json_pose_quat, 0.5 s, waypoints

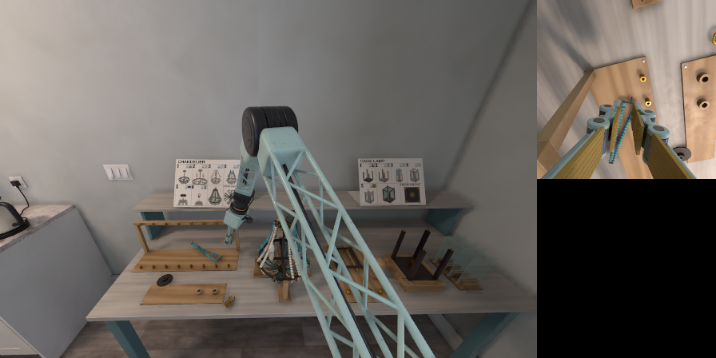R 850 425 153, 5 31 -95, -93 36 7, 18. Base. Camera 72 209 907, 91 -1 -42, -1 -100 0
{"arm": {"position": [0.850, 0.425, 0.153], "rotation": [0.106, -0.553, 0.818, 0.115], "gripper": 0.018}, "base": [0.000, 0.000, 0.000]}

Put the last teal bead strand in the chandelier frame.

{"arm": {"position": [0.838, 0.507, 0.094], "rotation": [0.106, -0.466, 0.876, 0.064]}}
